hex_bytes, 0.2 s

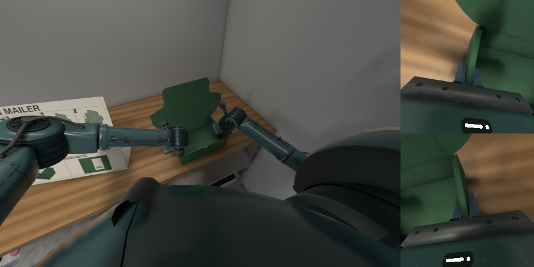R 80 523 454, -24 86 45, 88 0 47, 9. L -118 524 358, -24 86 44, 88 0 47, 9. Base. Head -20 50. Camera 545, 0 77 64, 100 0 0

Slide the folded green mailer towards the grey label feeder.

7DF6CC7E6800800800F057D46D77EF8197F07F0F04800800800800800
